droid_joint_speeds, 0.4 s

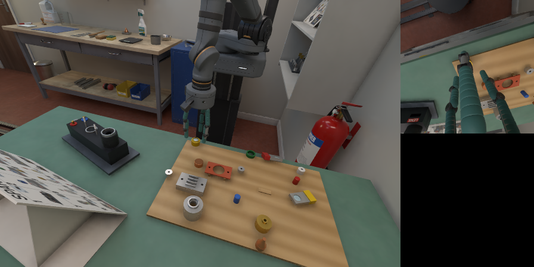R joints -50 76 45 127 -2 8 127, 429 -10 60, 1 0 -100, -43 90 -1, 68. Torso joints 887. Base. Camera 1008 124 507, -78 -16 -60, -26 96 8

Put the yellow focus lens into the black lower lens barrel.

[-0.01, 0.00, 0.07, -0.05, -0.14, -0.01, 0.14, 0.61, -0.014, 0.000, 0.000, 0.000]
